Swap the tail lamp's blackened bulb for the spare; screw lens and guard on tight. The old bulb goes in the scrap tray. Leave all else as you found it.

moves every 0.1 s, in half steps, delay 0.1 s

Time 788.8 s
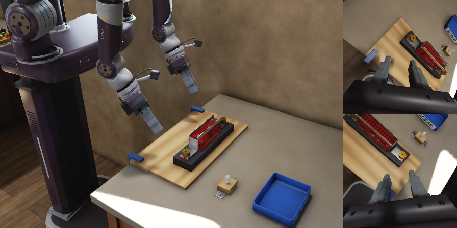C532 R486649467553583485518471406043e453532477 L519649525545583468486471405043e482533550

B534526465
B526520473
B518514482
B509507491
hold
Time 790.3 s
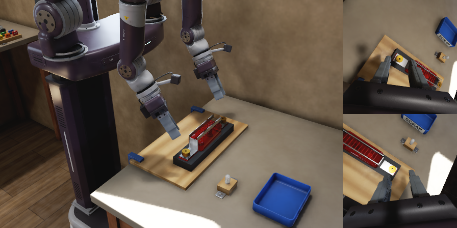C532 R498649460550584479506472404043e467532474 L537649513540584463475472407043e505533543

R512524505517506526500 L500522487526512519500
R513528506518508531500 L499526486527514524500
R515528507518508534497 L500526484527516524497
R513528509517508533500 L502526486527516524500
R512526508516508530500 L500524487527514524500
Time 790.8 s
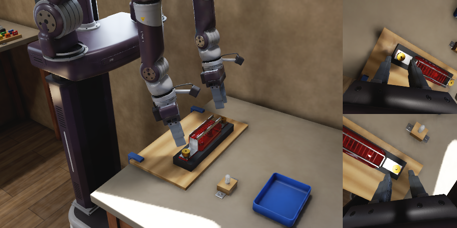C532 R502656461526596489505488401040e473534474 L538656510521596480467487406040e510535537

R510522506513508527500 L499520489521512521500
R508516507510508522500 L498516490517510517500
R505510504507504517500 L498510493514508512500
R503506503504502511500 L498506496509506508500
Re507508498 Le499512502
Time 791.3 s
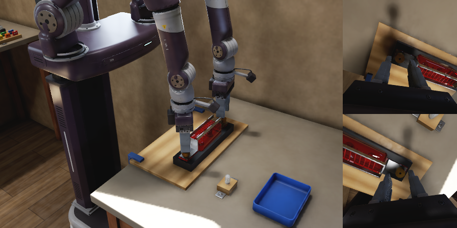C532 R504662462503600499500499400040e480540473 L538662507502600498458499409040e516541528

R500500503
hold
hold
R497514497502502501496 L499516502500500500496
R497530497502502501493 L497532503500500500493
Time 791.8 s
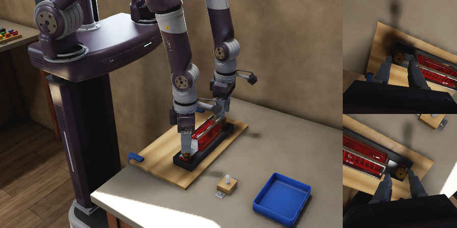C532 R505663463500600499500499400040e481541473 L538662506501600500457500410040e516542529

R496532499 L497536503
R496524499 L497528503500498500500
R496512499 L499514502
R497504500
hold
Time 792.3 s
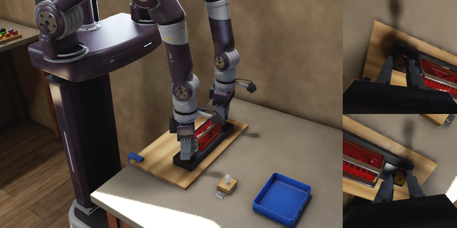C532 R504670462499600500499500400033e483547471 L538670507500600500458500409033e518548527

R499498502498500499481 L499498502500500500481
hold
hold
hold
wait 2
R499498502501468498500 L497498500500468500500
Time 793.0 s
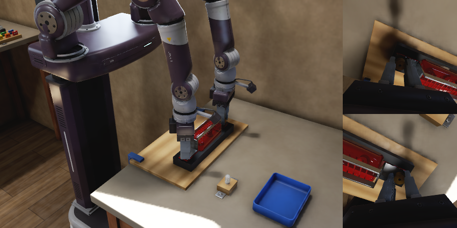C532 R504670462500600500499500400024e483547471 L538670507500600500458500409024e518548527

R499498502501434498500 L497498500500434500500
R499498502501410498500 L497498500501410498500
R499498502502394501500 L499498502501396498500
R497498503502388501500 L499498502501388498500
R497498503503388500500 L499498502501386498500
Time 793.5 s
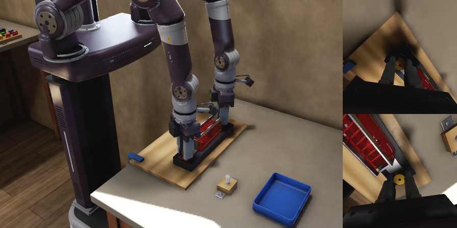C532 R504670462500600500557500418024e482547471 L538670507500600499518500402024e518548527

R496498505503386500500 L497498503503388500500
R496498505503388500500 L497498503503390500500
R495498506502388501500 L497498503503388500500
R495498506500388500500 L496498505503388500500
R493498505502386501500 L496498505503388500500
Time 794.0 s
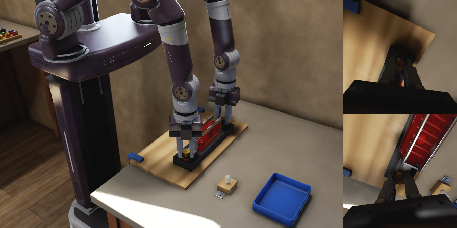C532 R505670461500600500600500508024e482547471 L538670506500600499594499467024e518548527

R493498505502386501500 L496498505503388500500
R492498506502388501500 L495498506503388500500
R490498505502388501500 L495498506503388500500
R490498505502388501500 L493498505503386500500
R490498502502388501500 L493498505503388500500
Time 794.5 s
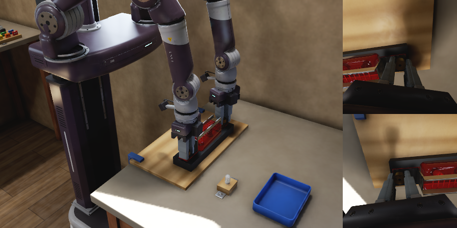C532 R505670462500600500543500590024e482547472 L539670506500600500576500565024e519548527

R490498502502388501500 L493498505503388500500
R490498502502388501500 L492498503503388500500
R490498499502386501500 L492498503503388500500
R490498499502386501500 L492498503503388500500
R490498499500388500500 L492498501503388500500
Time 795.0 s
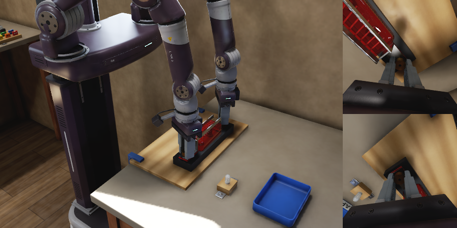C532 R505669462500600500444500583024e482547472 L539670507500600499482501598024e519548527

R493498499500388500500 L492498501503388500500
R493498499500388500500 L492498501503388500500
R493498499500388500500 L493498499503388500500
R494498498500388500500 L493498499502388501500
R494496498502390501500 L493498499500390500500
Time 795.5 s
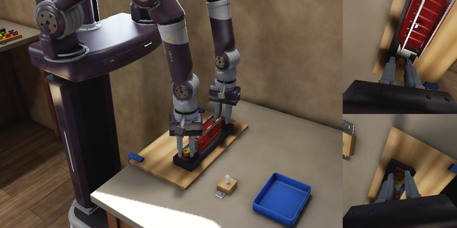C532 R505669462500600499400500493024e482547472 L539670507501600500406501534024e519548526

R496498499503400500500 L494498498500402500500
R496498499501418498500 L496498499502420501500
R496498499500452500500 L496498499502452501500
hold
R496498499500498500500 L496498499500498500500
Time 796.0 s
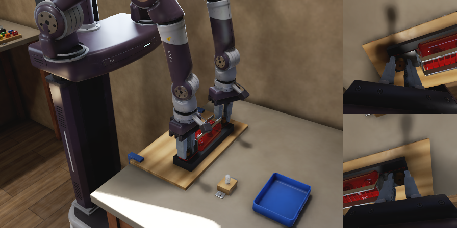C532 R504669462500600500435500424024e482547471 L538670507500600500410500457024e519548526

hold
hold
R496498499500532500510 L496498499500534500510
R496498499500568500509 L496498499500568500509
R496498499500592500500 L498498499499592502500
R498498499499606502500 L500498500499606502500
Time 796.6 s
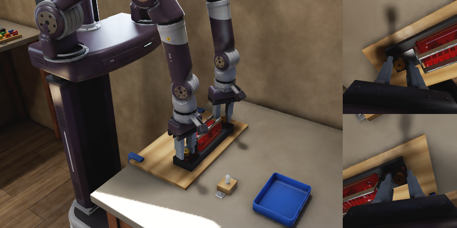C532 R504669462500600500420500441033e482547471 L538670507500600500402500479033e519548526

R499498502499612502500 L500498500499610502500
R499498502499612502500 L499498502499612502500
R499498502499612502500 L499498502499612502500
R499498502500612500500 L497498500497612500500
R499498502500612500500 L497498500499612502500
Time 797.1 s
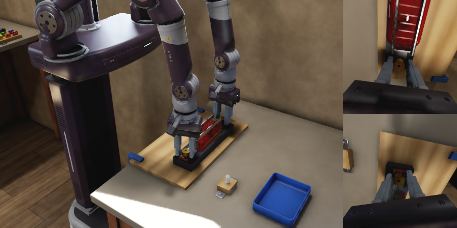C532 R504669462500600500407500537033e482547471 L538670507500600500430500572033e519548526

R497498500499612502500 L499498502499612502500
R497498500499612502500 L500498500499612502500
R499500502499612502500 L499498502499612502500
R499500502500612500500 L499498502499612502500
R499498502500612500500 L499498502499612502500
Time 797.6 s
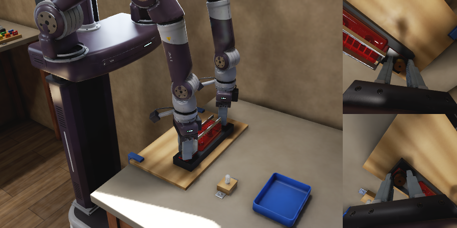C532 R504669462499600500486500599033e482547471 L538670507500600500527500596033e519547526

R497498500500612500500 L497498500500612500500
R499498502499612502500 L497498500500612500500
R499498502499612502500 L499498502499612502500
R500498500500612500500 L499500502499614502500
R500498500500614500500 L499500502499614502500
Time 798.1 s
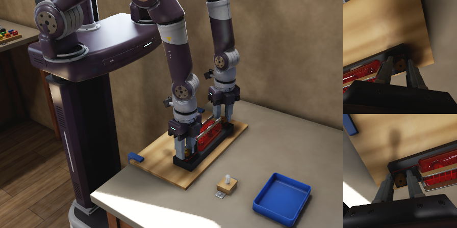C532 R504669462499600500578500562033e483547471 L538669507500600500597500525033e520547526

R497498500499612502500 L497498500499612502500
R497498500497612500500 L499498502497612500500
R500498500498612499500 L500498500497610500500
R499498502500612500500 L499498502499612502500
R499498502500612500500 L497498500500612500500
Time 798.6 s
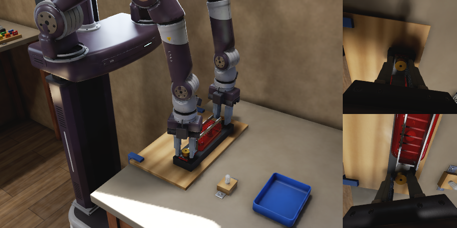C532 R504669462500600500593500463033e483547471 L538670507500600500570500428033e520547526

R499498502499612502500 L498498499498612499500
R499498502499610502500 L500498500499610502500
R497500500500598500500 L499498502499598502500
R497500500498576499481 L499498502499576502481
R497498500498514499500 L497498500500514500500
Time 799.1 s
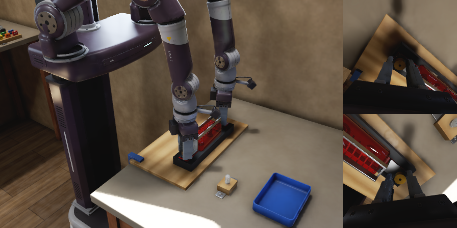C532 R504669462500600501519501402033e483547471 L538670507500600500477500403033e520547525

R499498502500452500500 L497498500500452500500
R499498502500412500500 L497498500501412498500
R499498502500392500500 L499498502501394498500
R500498503501386498500 L499498502501388498500
R499498504501386498500 L499498502501386498500
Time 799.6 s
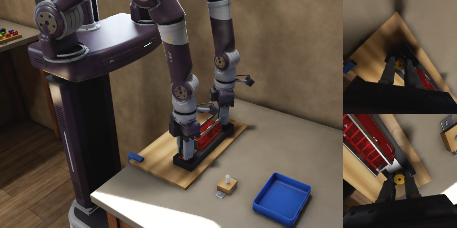C532 R504669462500600500556500417024e483547471 L538670507500600500518500402025e520547525

R498498506501386498500 L497498503501388498500
R496498505500386500500 L497498503503388500500
R495498506502384501500 L497498503503386500500
R495498506502384501500 L496498505503388500500
R495496506502386501500 L496498505503390500500
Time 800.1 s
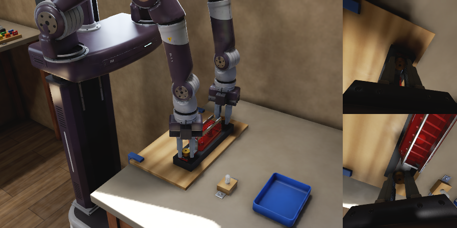C532 R505669461500600500600500507024e483547471 L538670506500600499594500467025e520547525

R492496506502386501500 L496498505503388500500
R492496506502386501500 L495498506503386500500
R490496505502386501500 L495498506503388500500
R490496505502386501500 L493498505503388500500
R489496504502384501500 L493498505503388500500
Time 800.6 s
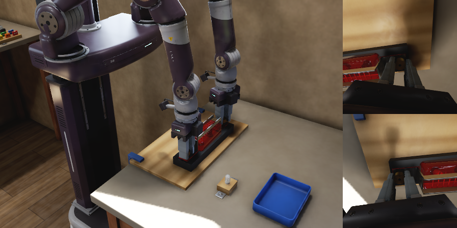C532 R505669462500600499544501590024e483547472 L539670506500600499576500565025e520547525

R489496504502386501500 L493498505503390500500
R489496501502386501500 L492498503503388500500
R489496501502384501500 L492498503503386500500
R490496499502384501500 L492498503503386500500
R490496499502386501500 L493498502504388501500
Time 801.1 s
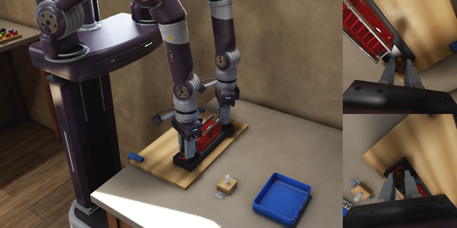C532 R505669462501600500445501583024e483547472 L539669507500600499482501598025e521547525

R491496498502388501500 L492498501504390501500
R491496498500386500500 L492498501503388500500
R493496496500384500500 L493498499503388500500
R493496496500384500500 L493498499503388500500
R495496496500388500500 L493498499502390501500
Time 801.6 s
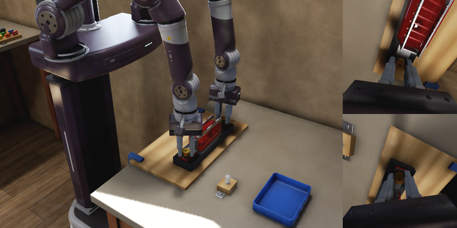C532 R505669463500600500400500494024e482547471 L539669507500600500406500534025e521546525

R495496496500400500500 L494498498500402500500
R495496496500416500500 L496498499500418500500
R497496497500452500500 L496498499500454500500
R497496497500482500500 L496498499500484500500
hold
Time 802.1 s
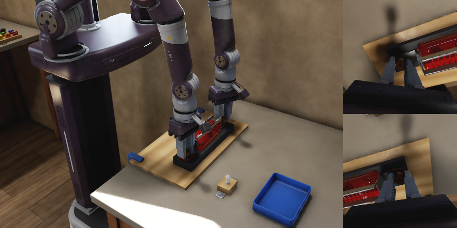C532 R504669462500600500434500425024e482547472 L538669507500600499409500458025e521546525

hold
R497498500500500500500
hold
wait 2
R498498499500530500510 L496498499500534500510
R498496499500564500509 L496498499500568500509
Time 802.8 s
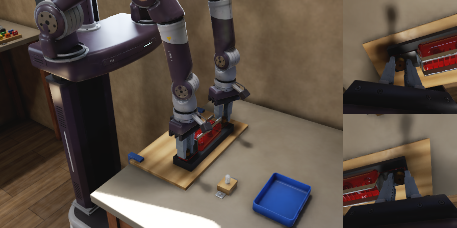C532 R504669462500600500433500426024e482547472 L538669507500600499409500459030e521546525

R497496497498590499500 L498498499500592500500
R498498499498606499500 L500498500499606502500
R500500500499612502500 L499498502499612502500
R500498500499612502500 L499498502499610502500
R499498502500612500500 L500498500499612502500
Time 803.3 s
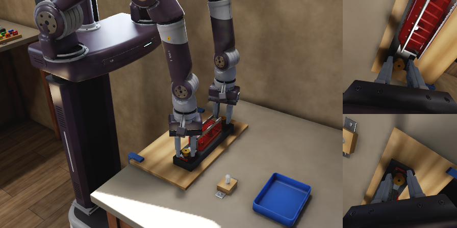C532 R504669462500600500400500507033e482547471 L538669507500600500412500547034e521547525

R497498503500612500500 L499498502499612502500
R497498500500612500500 L497498500499612502500
R497498500499610502500 L497498500499612502500
R499498502499612502500 L500498500499612502500
R499498502500612500500 L499498502499612502500
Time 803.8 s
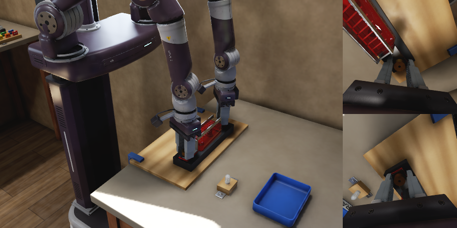C532 R504669462500600499456500590033e482547471 L538669507500600500497500600034e521547525

R499500502500612500500 L499498502499612502500
R497500500500612500500 L499498502499612502500
R499498502500612500500 L499498502497612500500
R499498502500614500500 L497498500497612500500
R499498502499612502500 L497498500500612500500
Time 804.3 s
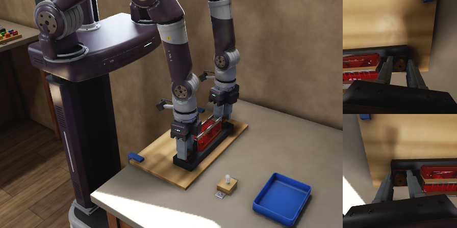C532 R504669462500600500556500583033e482547471 L538669507500600500585500553034e521546525

R497498500499610502500 L499498502500612500500
R498498499500612500500 L500498500499612502500
R500498500500612500500 L500500500499612502500
R499498502500612500500 L499500502499612502500
R499498502500612500500 L499498502497612500500
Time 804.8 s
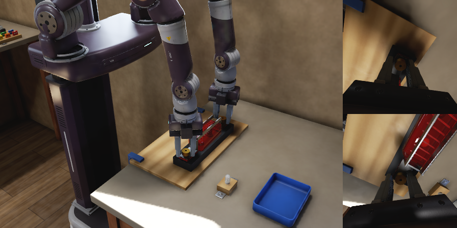C532 R504669462499600500600501494033e482547471 L538669507500600500588501453034e521547524

R499498502498612499500 L497496500497612500500
R499498502497612500500 L497498500498612499500
R500498500499612502500 L499498502500612500500
R498498499500610500500 L499498502499608502500
R497498500500598500500 L500498500499598502500
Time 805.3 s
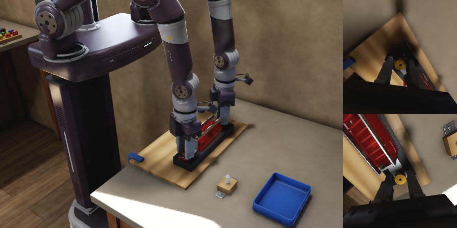C532 R504669462500600500544500410033e483547471 L538669507500600500504500400034e521546524

R499498502500574500481 L500498500499574502481
R499500502500514500500 L497498500500514500500
R499500502500452500500 L497498500500452497500
R499500502500412500500 L497498500501412498500
R499500502500394500500 L499498502501394498500
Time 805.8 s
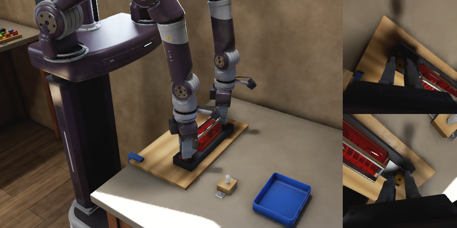C532 R504669462500600500529500404024e483546471 L538669507500600500488500401024e521546524

R497500503501386498500 L499498502501388498500
R497500503501386498500 L499498502501388498500
R497498503500386500500 L497498503501388498500
R496498505500386500500 L497498503503388500500
R496498505503386500500 L497498503503388500500
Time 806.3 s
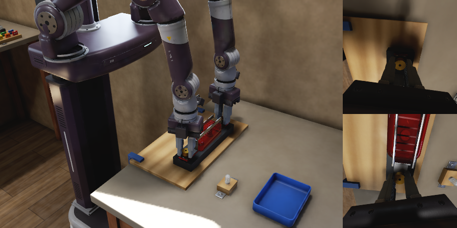C532 R505669462500600500597500476024e482546471 L538669507500600499579499439024e521546525

R495498503503386500500 L497498503503388500500
R495498503500386500500 L496498505503388500500
R493498505500386500500 L496498505503388500500
R493498505502386501500 L496498505503388500500
R492498503502386501500 L495498503503388500500
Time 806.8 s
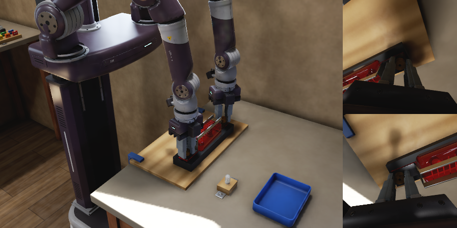C532 R505669462500600500569500572024e482546471 L539669506500600500593500538024e521546524

R492498503502386501500 L495498503503388500500
R492498503502388501500 L495498503503388500500
R493498502502388501500 L495498503503388500500
R492498501502386501500 L495498503503386500500
R492498501502386501500 L493498502503388500500
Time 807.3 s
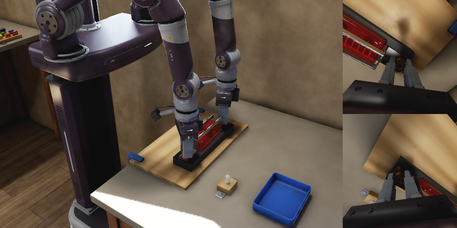C532 R505669462500600499473501596024e482546472 L539669507500600499513501599024e521546524

R492498501502386501500 L493498502503390500500
R493498499502386501500 L493498502503388500500
R493498499502386501500 L493498502503388500500
R493498499502388501500 L493498502503388500500
R493498499500388500500 L494498500503388500500
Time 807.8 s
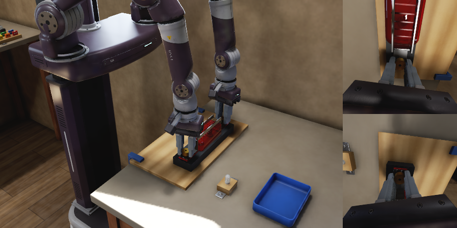C532 R505669462500600500403500524024e482546472 L539669507500600499421501561024e521546524

R494498498500386500500 L494498500503388500500
R494498498500388500500e501502496 L494498500503390500500e495504503
R496498499500400500500 L496498499503402500500
R496498499500418500500 L496498499502420501500
R496498499501450498500 L496498499500452500500
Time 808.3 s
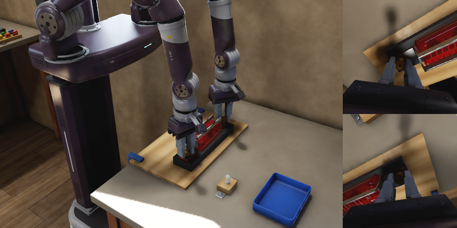C532 R504669462500600499425500434024e482546472 L538669507500600500405500470024e521546525

hold
L496498499500498500500
hold
hold
R496498499500532500510 L496498499500532500510
R497498500500566500509 L496498499500568500509
